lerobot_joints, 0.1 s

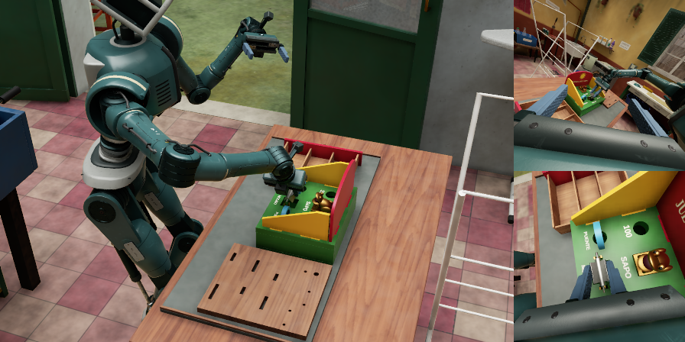R joints 91 53 -109 97 -69 44 -43, 499 -175 928, 15 52 -84, 96 -27 0, 27. L joints 16 28 23 119 -73 85 -24, 411 221 1160, 34 -94 -7, -91 -35 23, 110. Torso joints 428. Base. Camera 523 -1678 2034, -7 82 -57, 100 8 0
{"right_j1.pos": 90.7, "right_j2.pos": 53.5, "right_j3.pos": -109.5, "right_j4.pos": 97.2, "right_j5.pos": -69.0, "right_j6.pos": 44.3, "right_j7.pos": -43.2, "right_grip.pos": 24, "left_j1.pos": 16.3, "left_j2.pos": 28.0, "left_j3.pos": 22.8, "left_j4.pos": 118.6, "left_j5.pos": -73.0, "left_j6.pos": 85.2, "left_j7.pos": -23.6, "left_grip.pos": 100, "t1.pos": 428.3, "forward.pos": 0.0, "left.pos": 0.0, "turn_left.pos": 0.0}

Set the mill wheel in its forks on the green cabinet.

{"right_j1.pos": 89.8, "right_j2.pos": 53.7, "right_j3.pos": -109.1, "right_j4.pos": 96.9, "right_j5.pos": -68.3, "right_j6.pos": 44.0, "right_j7.pos": -44.9, "right_grip.pos": 21, "left_j1.pos": 16.3, "left_j2.pos": 28.0, "left_j3.pos": 22.8, "left_j4.pos": 118.7, "left_j5.pos": -73.0, "left_j6.pos": 85.2, "left_j7.pos": -23.6, "left_grip.pos": 100, "t1.pos": 428.3, "forward.pos": 0.0, "left.pos": 0.0, "turn_left.pos": 0.0}
